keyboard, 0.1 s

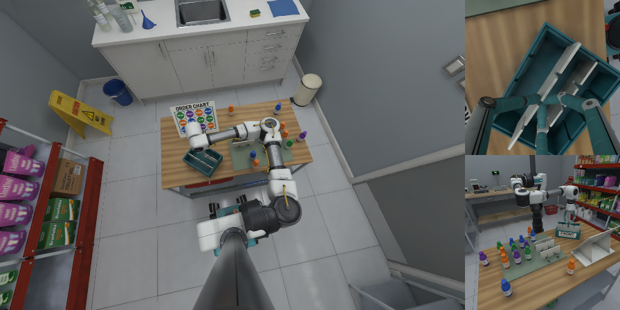R -193 952 387, -1 100 1, -50 0 -87, 0, tips 0 -8 199, 4 2 199, -5 2 198. Base. Camera 1854, 0 93 37, 100 0 0

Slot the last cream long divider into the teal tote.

> f6 z17
